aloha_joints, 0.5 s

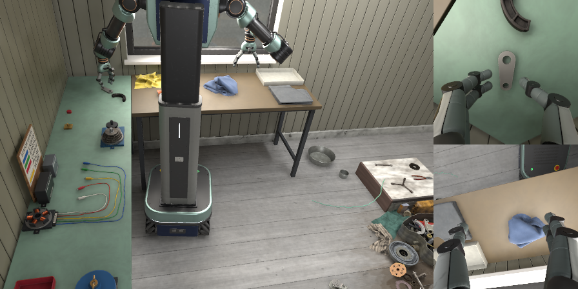R joints -13 52 122 51 -97 -65, 352 -379 271, 0 0 -100, 0 100 0, 126, tips 0 -75 146, 12 74 147, -12 74 147. L joints 9 31 57 32 -71 -54, 420 499 55, 0 0 -100, -80 60 0, 46, tips 0 32 145, 12 -31 146, -12 -31 146. Torso joints 821. Base. Camera -1546 -55 1123, 79 -8 -61, -4 -100 8
[0.164, 0.533, 1.003, 0.561, -1.246, -0.937, 0.36, 0.000, 0.032, 0.145, 0.012, -0.031, 0.146, -0.012, -0.031, 0.146, -0.225, 0.913, 2.131, 0.892, -1.699, -1.133, 1.00, 0.000, -0.075, 0.146, 0.012, 0.074, 0.147, -0.012, 0.074, 0.147, 0.821, 0.000, 0.000, 0.000]

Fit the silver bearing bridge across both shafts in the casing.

[0.218, 0.499, 0.861, 0.536, -1.166, -0.974, 0.36, 0.000, 0.032, 0.145, 0.012, -0.031, 0.146, -0.012, -0.031, 0.146, -0.224, 0.912, 2.130, 0.892, -1.700, -1.134, 1.00, 0.000, -0.075, 0.146, 0.012, 0.074, 0.147, -0.012, 0.074, 0.147, 0.821, 0.000, 0.000, 0.000]
